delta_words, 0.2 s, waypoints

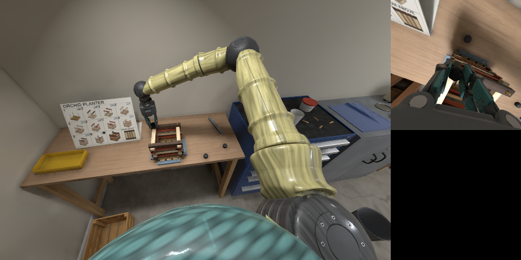R -264 601 638, 0 100 0, 96 0 27, 27. Base. Head -27 46. Camera 781, 0 72 69, 100 0 0

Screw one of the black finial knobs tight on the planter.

R down 1 near 1 cw 26 close 27 B500500500
